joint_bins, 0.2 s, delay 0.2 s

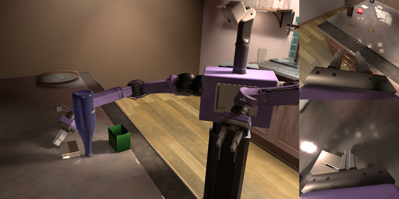R joints 133 109 52 76 70 49 -21, 452 -775 23, 68 -29 -67, -39 -92 0, 0. L joints 117 27 77 120 32 77 65, 514 -36 170, 77 -28 -57, -34 -94 0, 40. Torso joints 746. Camera 1367 -70 663, -89 -25 -37, -28 96 0

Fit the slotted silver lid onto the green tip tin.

125 134 133 134 125 130 127 0 128 128 128 128 128 128 128 108 128
